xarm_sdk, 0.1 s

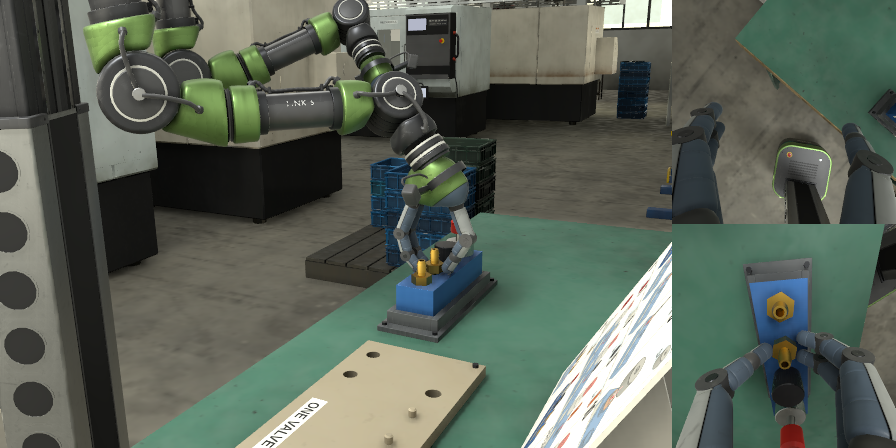R 516 -164 80, -2 0 -100, -86 51 2, 25, tips 0 -21 145, 12 22 146, -12 21 146. L 506 236 219, 37 7 -93, 8 -100 -4, 126, tips 0 75 145, 12 -74 147, -12 -74 147. Base. Camera 376 -1107 397, 0 97 -26, 100 -1 -3
right.set_servo_cartesian([515.8, -163.7, 79.9, 179.1, -0.6, -120.6])
right.set_gripper_position(172)
right.move_thumb(0.0, -21.1, 145.2)
right.move_index(11.5, 22.1, 146.3)
right.move_middle(-11.5, 20.8, 146.4)
left.set_servo_cartesian([506.2, 236.4, 219.2, -177.4, -22.0, 3.8])
left.set_gripper_position(850)
left.move_thumb(0.0, 75.2, 145.4)
left.move_index(11.5, -74.1, 146.5)
left.move_middle(-11.5, -74.1, 146.5)
base.move(0.0, 0.0, 0.0)

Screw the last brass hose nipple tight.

right.set_servo_cartesian([517.0, -162.7, 80.4, 179.6, -0.2, -93.1])
right.set_gripper_position(194)
right.move_thumb(0.0, -22.9, 145.2)
right.move_index(11.5, 22.9, 146.3)
right.move_middle(-11.5, 22.7, 146.4)
left.set_servo_cartesian([506.4, 236.4, 219.1, -177.3, -22.0, 3.8])
